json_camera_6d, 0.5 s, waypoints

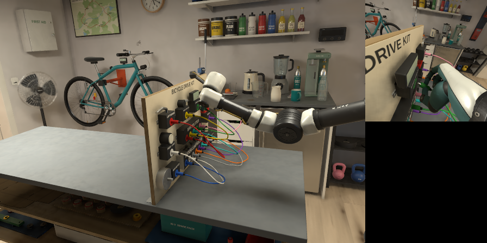R 99 -54 1186, -32 73 60, 49 -42 76, 1, tips 18 34 107, 21 54 109, 6 45 62, -10 43 56, -22 42 51. Base. Camera 560, -5 -96 -29
{"arm": {"position": [0.099, -0.054, 1.186], "rotation": [-0.810, -0.540, 0.229, 0.493, -0.417, 0.764], "gripper": 0.001, "thumb": [0.018, 0.034, 0.107], "index": [0.021, 0.054, 0.109], "middle": [0.006, 0.045, 0.062], "ring": [-0.010, 0.043, 0.056], "little": [-0.022, 0.042, 0.051]}, "base": [0.000, 0.000, 0.000]}

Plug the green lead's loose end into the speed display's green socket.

{"arm": {"position": [0.100, -0.054, 1.185], "rotation": [-0.811, -0.538, 0.229, 0.492, -0.417, 0.764], "gripper": 0.000, "thumb": [0.018, 0.039, 0.104], "index": [0.020, 0.048, 0.105], "middle": [0.006, 0.044, 0.063], "ring": [-0.010, 0.043, 0.056], "little": [-0.021, 0.042, 0.051]}, "base": [0.000, 0.000, 0.000]}
